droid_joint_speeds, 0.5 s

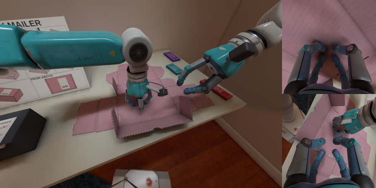R joints 48 57 -64 113 97 -49 44, 378 -144 126, -9 69 -72, 99 11 -1, 26, tips 0 -19 123, 20 0 123, 0 20 123, -21 0 123. L joints 53 15 -69 84 -126 86 -92, 400 -4 15, 0 0 -100, -97 -23 0, 25, tips 0 19 123, 19 0 123, 0 -19 123, -19 0 123. Torso joints 513. Base. Head 2 46. Camera 165 -29 312, 69 5 -72, 4 -100 -3

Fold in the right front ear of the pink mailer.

[-0.11, 0.25, 0.05, -0.16, 0.15, 0.08, -0.18, 0.93, 0.000, 0.017, 0.000, -0.016, 0.000, 0.000, 0.000, -0.017, 0.000, 0.016, 0.000, 0.000, 0.01, 0.00, 0.00, -0.01, 0.00, 0.00, -0.01, 0.73, 0.000, 0.000, 0.000, 0.003, 0.000, 0.001, 0.000, -0.003, 0.000, 0.000, 0.000, 0.000, -0.002, 0.000, 0.000, 0.000, 0.00, 0.00]
